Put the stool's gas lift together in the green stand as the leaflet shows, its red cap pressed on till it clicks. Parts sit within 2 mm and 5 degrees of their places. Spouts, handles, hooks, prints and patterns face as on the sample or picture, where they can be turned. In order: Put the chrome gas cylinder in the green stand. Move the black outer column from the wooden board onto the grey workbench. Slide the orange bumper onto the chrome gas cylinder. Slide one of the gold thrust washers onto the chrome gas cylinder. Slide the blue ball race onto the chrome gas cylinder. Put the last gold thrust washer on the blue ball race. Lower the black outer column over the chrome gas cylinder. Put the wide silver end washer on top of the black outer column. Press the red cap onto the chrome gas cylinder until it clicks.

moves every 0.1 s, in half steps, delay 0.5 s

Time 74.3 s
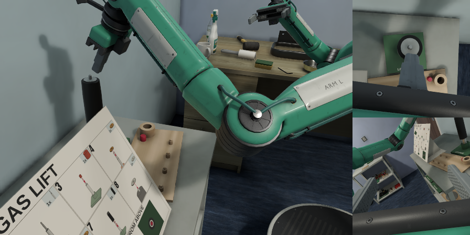C530 R585550522452507413418531548110e685604567 L453567426456588519538499593000e537566361

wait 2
L520488496500502500500
L536480492500508500500
L552488488500518500500
L562506490500528500530
L558526496500534500500
L550542504500538500500
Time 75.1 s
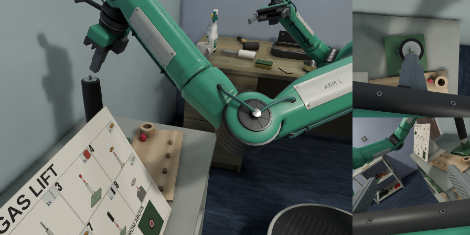C530 R585550522452507413418531548110e685604567 L452567425455587519538500593000e536566361

L540552512500538498500e524518470
L536556516500538498500e520522480
L530558518500538500500
L524558520500538500500
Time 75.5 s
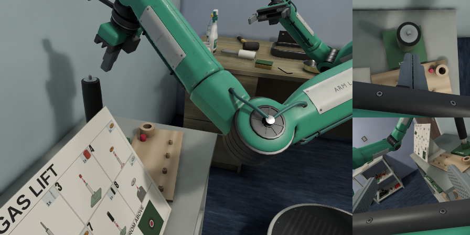C530 R585550522452507413418531548110e685604567 L461566423457587524549500587011e540565352

L522558524500538500500
L520560526500536500500
L516558526500536500500
L516558526500538500500
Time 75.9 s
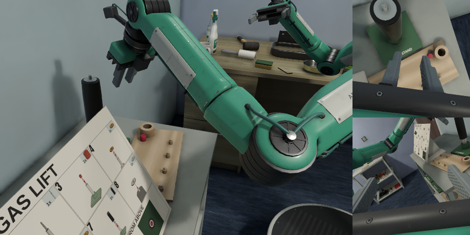C530 R585550522452507413418531548110e685604567 L470577425466588534571500570030e546568344

L514556526500536500500
L512558526500536500500
L512558528500536500500
L510558528500536500500
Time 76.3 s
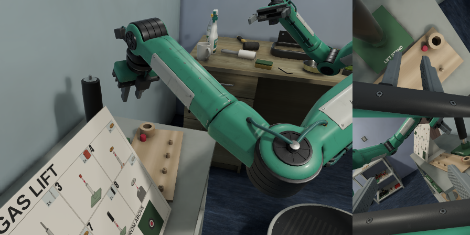C530 R585550522452507413418531548110e685604567 L475590430477587542588500548030e548572343

L510558526500538500500
L510556524500536500500
L512560524500532500500
L512560522500528502500
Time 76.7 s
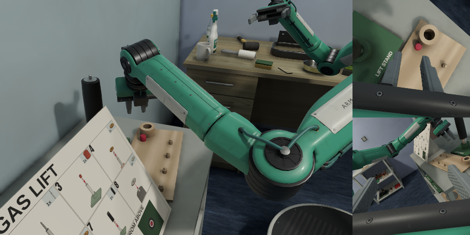C530 R585550522452507413418531548110e685604567 L477603436489588547597500523030e548577346

L510550516500518500500
L506532508500508500500
L506514504
hold
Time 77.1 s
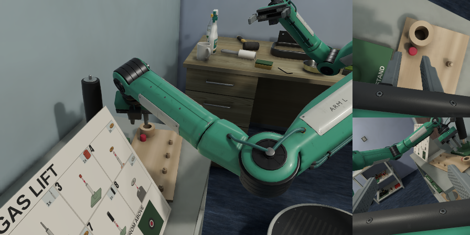C530 R585550522452507413418531548110e685604567 L479616441503587548600499495030e547583354

L502496500
hold
hold
hold
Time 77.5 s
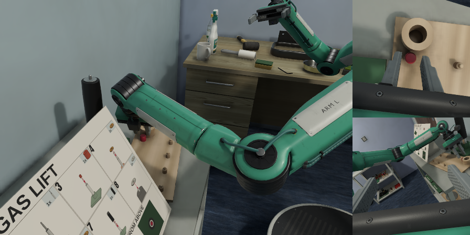C530 R585551522452507413418531548110e685604567 L480626445510587548598499481030e546587359

L502506502500506500500
L502514504500510500500e498512522
L502520504500508500500
L504520502
L504514500
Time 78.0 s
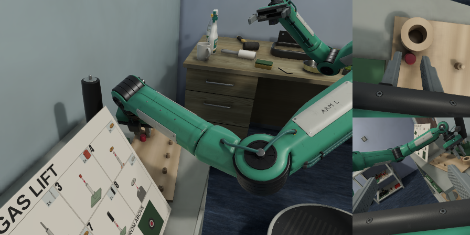C530 R585551522452507413418531548110e685604567 L480627445510587548598500481030e546587359

hold
L502500500
L502498500500500502470
hold
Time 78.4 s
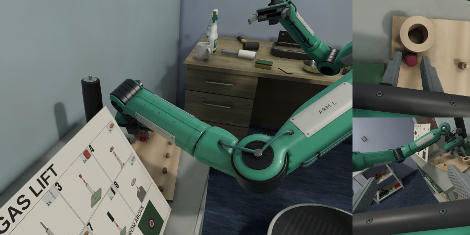C530 R585551522452507413418531548110e685604567 L480631446512587547597500476030e546589361

hold
hold
L502494500
L502478500
